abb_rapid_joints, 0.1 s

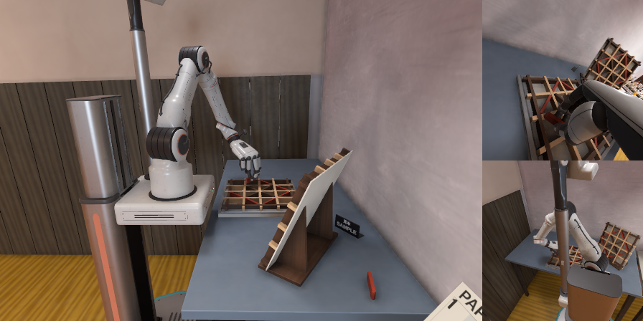R joints -72 32 110 -62 76 125, 340 395 75, 8 -2 -100, 69 -72 7, 5, tips 22 53 176, 34 80 178, 9 79 178, -15 61 79, -31 59 72. Torso joints 576. Base. Camera 355 -892 554, -5 95 -29, 100 4 -3
MoveAbsJ [-72.5,32.0,110.3,-62.4,76.2,124.9], vmax, fine, tool0;
g_MoveTo 4.9;
Set_thumb [21.9,53.0,176.2];
Set_index [33.8,79.6,177.6];
Set_middle [8.8,78.9,177.9];
Set_ring [-14.7,61.1,79.5];
Set_little [-31.4,59.4,72.2];
Set_torso [576.1];
Set_base [0.0,0.0,0.0];

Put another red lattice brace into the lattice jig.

MoveAbsJ [-72.5,32.0,110.6,-62.6,75.8,124.8], vmax, fine, tool0;
g_MoveTo 0.0;
Set_thumb [23.7,71.3,169.9];
Set_index [31.5,71.5,174.9];
Set_middle [8.1,69.3,173.7];
Set_ring [-15.0,61.5,79.1];
Set_little [-30.7,59.3,72.2];
Set_base [0.0,0.1,0.0];
